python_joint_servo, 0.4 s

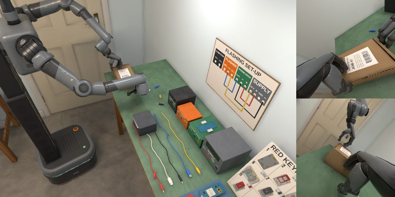R joints 27 38 -8 59 102 -80 -90, 584 -283 46, 11 41 -90, 21 88 43, 52, tips 16 13 124, 27 81 125, 6 82 125, -16 81 121. L joints 107 17 -124 75 -94 40 -88, 557 -66 100, -13 -2 -99, -99 -4 13, 40, tips 17 -19 123, 26 -76 125, 6 -75 124, -15 -75 121. Torso joints 723. Base. Camera 73 -1282 990, 39 62 -68, 84 -54 0
right.servo_j([0.467, 0.656, -0.146, 1.031, 1.774, -1.402, -1.563])
right.gripper.move(0.052)
right.move_thumb(0.016, 0.013, 0.124)
right.move_index(0.027, 0.081, 0.125)
right.move_middle(0.006, 0.082, 0.125)
right.move_ring(-0.016, 0.081, 0.121)
left.servo_j([1.862, 0.291, -2.156, 1.313, -1.638, 0.703, -1.544])
left.gripper.move(0.040)
left.move_thumb(0.017, -0.019, 0.123)
left.move_index(0.026, -0.076, 0.125)
left.move_middle(0.006, -0.075, 0.124)
left.move_ring(-0.015, -0.075, 0.121)
torso.move(0.723)
base.move(0.000, 0.000, 0.000)

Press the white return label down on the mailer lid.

right.servo_j([0.465, 0.656, -0.148, 1.036, 1.771, -1.399, -1.559])
right.move_index(0.026, 0.080, 0.125)
right.move_ring(-0.016, 0.080, 0.121)
left.servo_j([1.756, 0.192, -2.061, 1.086, -1.606, 0.786, -1.675])
left.move_index(0.026, -0.075, 0.125)
left.move_middle(0.006, -0.076, 0.124)
left.move_ring(-0.015, -0.075, 0.120)
